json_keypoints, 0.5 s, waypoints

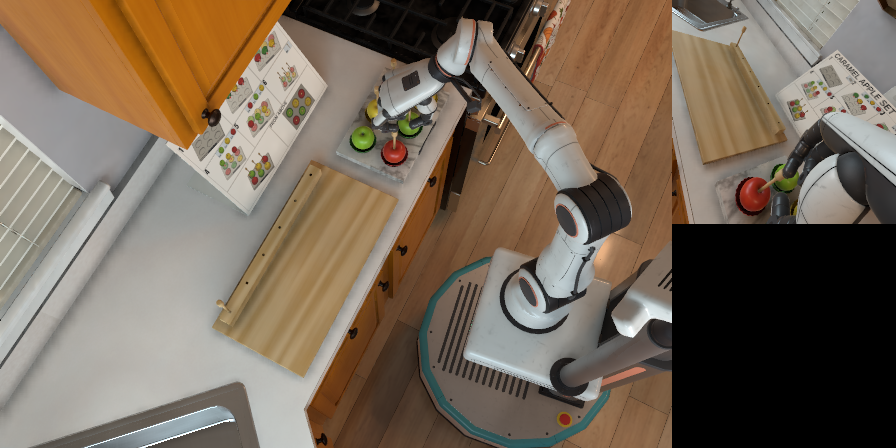R 480 -227 146, 2 1 -100, 87 49 2, 10, tips 24 43 155, 25 87 154, 9 62 105, -14 57 94, -30 55 85. Base. Camera 274 475 1460, 19 -30 -93, -93 -35 -8
{"arm": {"points": [478.4, -228.8, 265.7, 467.4, -234.4, 145.4, 493.3, -219.8, 146.0], "thumb": [24.0, 43.3, 154.8], "index": [25.3, 87.2, 153.8], "middle": [9.1, 61.5, 104.8], "ring": [-14.0, 57.2, 93.7], "little": [-30.4, 55.4, 84.6]}, "base": [0.0, 0.0, 0.000]}

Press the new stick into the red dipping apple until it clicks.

{"arm": {"points": [488.4, -211.6, 278.2, 473.9, -219.1, 158.1, 503.7, -202.3, 158.3], "thumb": [24.0, 43.1, 154.3], "index": [23.3, 95.3, 159.9], "middle": [9.1, 61.7, 105.1], "ring": [-14.0, 57.1, 93.7], "little": [-29.8, 55.5, 84.0]}}
